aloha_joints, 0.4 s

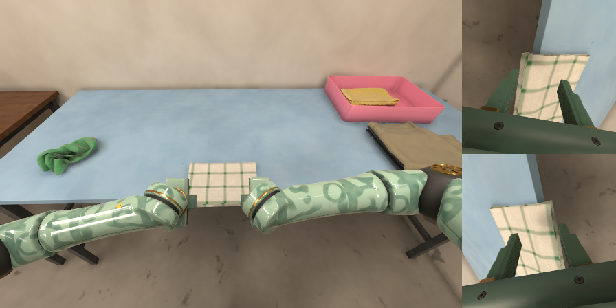R joints 76 26 -98 120 63 -110 43, 460 -71 67, 59 -2 -81, -81 -2 -59, 51. L joints 54 37 -74 125 55 -113 24, 461 130 62, 59 2 -81, 81 0 59, 53. Torso joints 308. Base. Head 0 45. Camera 159 0 546, 71 0 -71, 0 -100 0
[0.935, 0.641, -1.296, 2.179, 0.962, -1.965, 0.423, 0.48, 1.324, 0.461, -1.709, 2.093, 1.104, -1.925, 0.743, 0.46, 0.308, 0.000, 0.000, 0.000, -0.002, 0.785]

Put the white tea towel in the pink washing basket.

[0.820, 0.664, -1.451, 2.193, 0.443, -1.860, 0.504, 0.48, 1.201, 0.441, -1.843, 2.116, 0.719, -2.035, 0.917, 0.51, 0.308, 0.000, 0.000, 0.000, -0.002, 0.784]
